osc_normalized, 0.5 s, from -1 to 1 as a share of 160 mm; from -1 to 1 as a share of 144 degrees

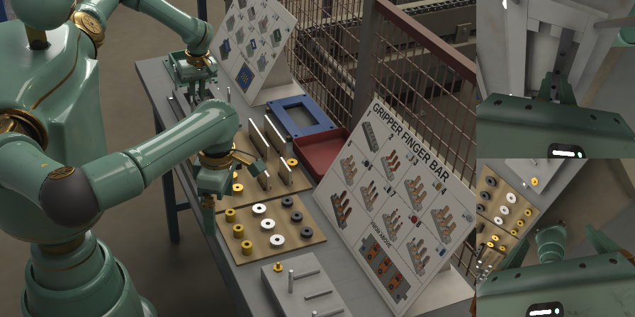R 471 -246 220, 0 -1 -100, -17 -98 1, 110. L 320 435 50, -7 -3 -100, -91 -41 7, 16. Base. Camera 606 -1144 1041, -8 79 -61, 100 9 -2

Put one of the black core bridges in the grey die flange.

[0.000, 0.000, 0.000, 0.000, 0.000, 0.000, -1.00, -0.019, -0.001, -0.063, 0.008, -0.023, 0.000, 1.00, 0.000, 0.000, 0.000]
